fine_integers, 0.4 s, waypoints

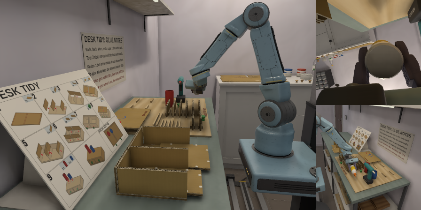R 374 -245 947, -4 -77 -64, 99 -12 8, 37. Base. Camera 381 976 1205, 18 -95 -26, -98 -18 -3
37423,-24511,94708,18207,15500,-7770,3701,0,0,0

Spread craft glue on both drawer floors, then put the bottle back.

37450,-31880,90744,16025,16256,-8689,3279,3,-5,0
